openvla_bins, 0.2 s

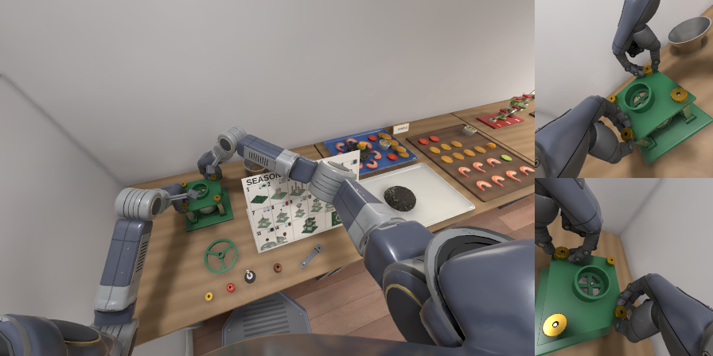R -214 -5 706, 0 62 79, -95 -25 20, 18, tips 14 29 124, 24 62 125, 7 62 125, -10 40 63, -21 39 57. L -294 98 627, 0 62 78, 24 76 -61, 18, tips 16 -29 124, 23 -62 125, 7 -62 125, -10 -40 64, -21 -40 58. Base. Camera 691, 0 -62 -79

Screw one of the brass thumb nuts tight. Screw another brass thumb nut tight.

128 128 128 128 170 181 6 128 128 128 128 128 128 128 128 128 128 128 127 128 128 127 128 128 128 127 170 182 9 128 127 128 128 129 128 127 129 128 128 128 126 128 128 127 128 128 128
